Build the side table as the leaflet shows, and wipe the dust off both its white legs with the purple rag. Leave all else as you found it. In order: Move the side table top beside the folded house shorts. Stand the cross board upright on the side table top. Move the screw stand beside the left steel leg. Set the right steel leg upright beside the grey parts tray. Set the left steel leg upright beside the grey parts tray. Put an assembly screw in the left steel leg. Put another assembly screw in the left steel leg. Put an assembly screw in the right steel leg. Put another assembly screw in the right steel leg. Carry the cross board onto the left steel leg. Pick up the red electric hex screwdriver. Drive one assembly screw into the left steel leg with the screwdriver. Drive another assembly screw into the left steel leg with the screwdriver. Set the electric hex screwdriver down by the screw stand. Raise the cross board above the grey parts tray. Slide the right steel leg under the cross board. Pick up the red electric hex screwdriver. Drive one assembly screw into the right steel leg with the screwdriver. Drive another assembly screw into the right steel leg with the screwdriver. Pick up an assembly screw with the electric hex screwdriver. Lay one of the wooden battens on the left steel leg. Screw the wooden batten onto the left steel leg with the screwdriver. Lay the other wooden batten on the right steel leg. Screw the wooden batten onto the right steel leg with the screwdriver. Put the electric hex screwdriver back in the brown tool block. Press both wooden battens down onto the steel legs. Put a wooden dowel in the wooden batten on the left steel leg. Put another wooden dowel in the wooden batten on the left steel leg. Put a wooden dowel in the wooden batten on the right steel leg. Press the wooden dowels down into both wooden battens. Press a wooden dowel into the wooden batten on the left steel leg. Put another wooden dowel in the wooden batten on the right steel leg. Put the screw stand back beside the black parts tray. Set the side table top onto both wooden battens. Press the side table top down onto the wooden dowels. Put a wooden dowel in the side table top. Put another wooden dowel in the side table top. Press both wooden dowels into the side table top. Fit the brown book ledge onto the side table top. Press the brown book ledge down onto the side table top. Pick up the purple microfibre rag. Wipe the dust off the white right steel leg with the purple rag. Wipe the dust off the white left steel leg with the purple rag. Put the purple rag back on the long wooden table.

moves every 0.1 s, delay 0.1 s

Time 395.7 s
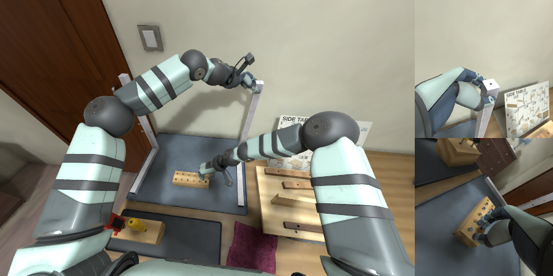C548 R500655325500600500401500512017t512524604i520554605m505555605r492534556e563553300 L547566370581557490488500401021t513478604i519445605m505445605r492464547e448550310 E506548

hold
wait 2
R498503496
R497505493
R498503494
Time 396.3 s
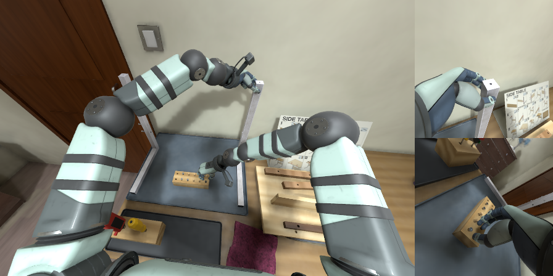C548 R500656325500600500401500512017t512524604i520554605m505555605r492534556e562553300 L547566370581557490488500401021t513478604i519445605m505445605r492464547e448550310 E506548

Re502504501
R500500499
R500500499
hold
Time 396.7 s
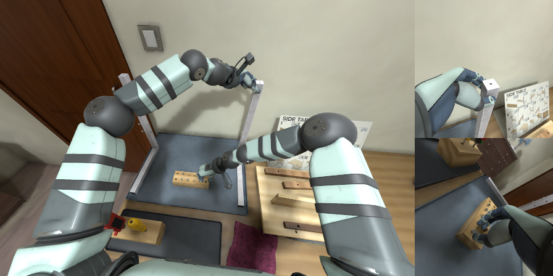C548 R499656324500600500401500512017t512524604i520554605m505555605r492534556e563554301 L547566370581557490488500401021t513478604i519445605m505445605r492464547e448550310 E506548

hold
R499504499499499500500
R500508499
R500509499
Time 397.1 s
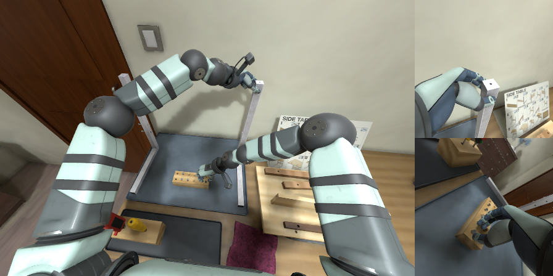C548 R499657324500600500401500512017t512524604i520554605m505555605r492534556e563555301 L547566370581557490488500401021t513478604i519445605m505445605r492464547e448550310 E506548

R500508499
R500508499
R500507499
R501505499
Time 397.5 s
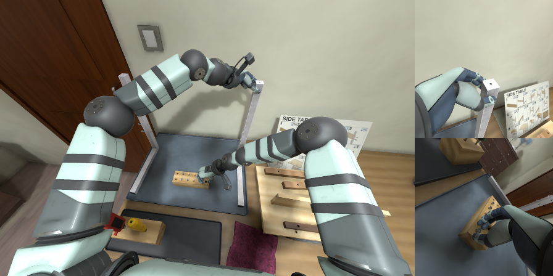C548 R499661324499600499401500512017t512524604i519554605m505555605r492534556e562558302 L547566370581557490488500401021t513478604i519445605m505445605r492464547e448550310 E506548

Ri501502501
hold
Rt501500500i501503501m500500501
L500500499500499500500
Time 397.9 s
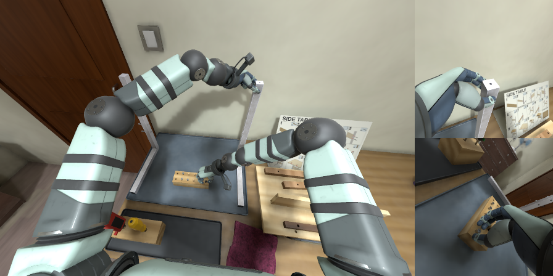C548 R499661324499600500401499512017t512524605i520553605m505555605r492534556e562558302 L547566370581557490488500401021t513478604i519445605m505445605r492464547e448550310 E506548

Ri500504501
R502504498t500502500i500501501m500499500 L499500500500500500500
R503502498t500506500i500497500m500495500
R504501497i500496500
